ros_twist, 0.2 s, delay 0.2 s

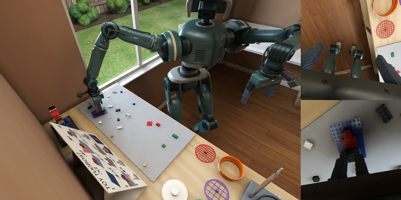R 38 -678 49, 0 0 -100, -98 -21 0, 16. L 475 21 310, 0 0 -100, 0 -100 0, 110. Base. Camera 851 -540 797, -71 18 -68, 28 96 -4

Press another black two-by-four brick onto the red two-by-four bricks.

right_twist: {linear: {x: -0.085, y: -0.092, z: 0.019}, angular: {x: -0.01, y: 0.00, z: -1.19}}
right_gripper: {position: 0.042}
left_twist: {linear: {x: 0.000, y: 0.000, z: 0.000}, angular: {x: 0.00, y: 0.00, z: 0.00}}
left_gripper: {position: 0.110}
cmd_vel: {linear: {x: 0.000, y: 0.000}, angular: {z: 0.00}}
